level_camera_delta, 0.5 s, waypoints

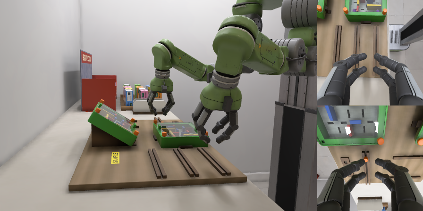R 8 182 1083, -4 97 25, -99 -1 -15, 23, tips 18 -19 147, 18 20 147, -18 19 146, -18 -19 147. L 140 168 654, -7 91 42, 99 0 15, 16, tips 18 16 146, 18 -16 146, -18 -16 146, -18 15 147. Base. Camera 277, 0 15 99, 100 -2 0

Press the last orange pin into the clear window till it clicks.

R510522526500499500500t500500499i500500499m500499500 L500500500500500500499t500500500i500500500m500500500r500500500 B500501500
